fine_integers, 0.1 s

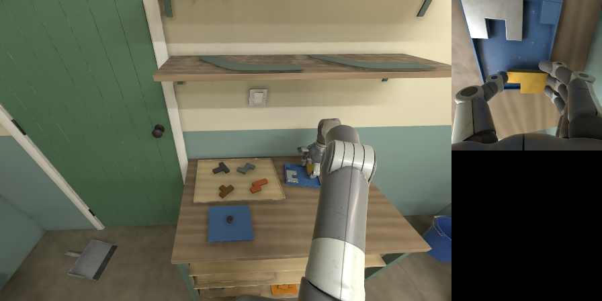R 782 -194 48, 12 -2 -99, 99 -3 12, 77, tips 0 -50 176, 30 31 176, 0 50 178, -30 50 178. Base. Camera 26 169 735, 77 11 -63, 14 -99 0
78155,-19375,4822,21858,21225,1119,7654,0,-4953,17557,3034,3148,17573,0,5031,17817,-3035,4993,17819,0,0,0

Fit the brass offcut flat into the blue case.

78108,-19376,4596,21835,21204,1127,6202,0,-2021,16955,3034,3112,17564,0,2869,17519,-3034,2943,17521,2,0,-4
